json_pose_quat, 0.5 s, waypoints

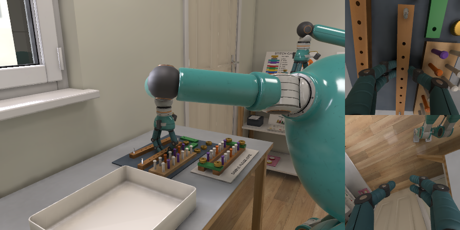R 347 -348 245, 0 0 -100, 0 100 0, 30, tips 0 -24 145, 12 23 147, -12 23 147. L 488 357 26, 0 1 -100, -95 -32 0, 18, tips 0 18 144, 12 -18 146, -12 -18 146. Base. Camera -333 922 445, 78 -57 -27, -60 -80 -2
{"right": {"position": [0.347, -0.348, 0.245], "rotation": [0.000, 0.000, -1.000, 0.000], "gripper": 0.030, "thumb": [0.000, -0.024, 0.145], "index": [0.012, 0.023, 0.147], "middle": [-0.012, 0.023, 0.147]}, "left": {"position": [0.488, 0.357, 0.026], "rotation": [0.002, -0.813, 0.582, 0.004], "gripper": 0.018, "thumb": [0.000, 0.018, 0.144], "index": [0.012, -0.018, 0.146], "middle": [-0.012, -0.018, 0.146]}, "base": [0.000, 0.000, 0.000]}

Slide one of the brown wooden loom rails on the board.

{"right": {"index": [0.012, 0.023, 0.146], "middle": [-0.012, 0.023, 0.146]}, "left": {"position": [0.494, 0.357, 0.027], "rotation": [0.002, -0.811, 0.586, 0.003], "gripper": 0.004, "thumb": [0.000, 0.000, 0.136], "index": [0.012, -0.003, 0.140], "middle": [-0.012, -0.003, 0.140]}}
